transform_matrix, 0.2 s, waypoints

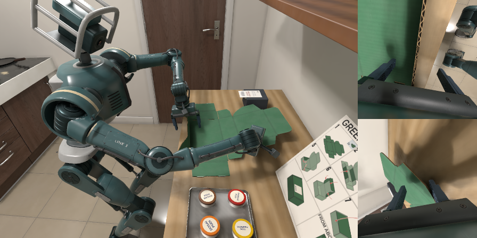R 697 -58 824, 40 68 -61, -30 -53 -79, 60. L 393 97 786, 15 -2 -99, -99 3 -15, 108. Base. Camera 453 -741 1417, -10 82 -57, 100 8 -6
right matrix: 0.865 -0.304 0.399 0.697 -0.502 -0.532 0.682 -0.058 0.005 -0.790 -0.612 0.824; gripper: 0.060
left matrix: -0.033 -0.988 0.153 0.393 -0.999 0.030 -0.018 0.097 0.013 -0.154 -0.988 0.786; gripper: 0.108
base: 0.000 0.000 0.000

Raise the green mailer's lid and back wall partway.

right matrix: 0.907 -0.195 0.373 0.701 -0.418 -0.524 0.742 -0.057 0.051 -0.829 -0.556 0.844; gripper: 0.059
left matrix: -0.038 -0.993 0.113 0.392 -0.999 0.036 -0.020 0.097 0.016 -0.114 -0.993 0.777
